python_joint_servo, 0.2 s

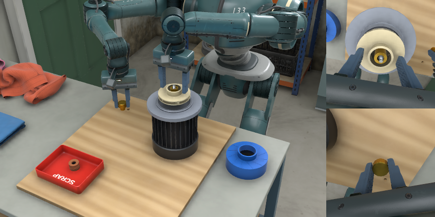R joints 96 41 -93 93 -85 90 -160, 497 -195 123, 0 0 -100, 52 -85 0, 28. L joints 113 9 -96 70 -68 95 -119, 498 4 250, 0 -1 -100, 0 -100 1, 63. Torso joints 329. Base. Camera 1435 504 936, -70 -41 -59, -48 88 -3
right.servo_j([1.673, 0.718, -1.628, 1.621, -1.491, 1.578, -2.794])
right.gripper.move(0.028)
left.servo_j([1.964, 0.152, -1.672, 1.215, -1.191, 1.663, -2.081])
left.gripper.move(0.063)
torso.move(0.329)
base.move(0.000, 0.000, 0.000)

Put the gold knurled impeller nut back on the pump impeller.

right.servo_j([1.749, 0.678, -1.578, 1.582, -1.429, 1.676, -2.835])
right.gripper.move(0.000)
left.servo_j([2.001, 0.184, -1.651, 1.215, -1.172, 1.711, -2.099])
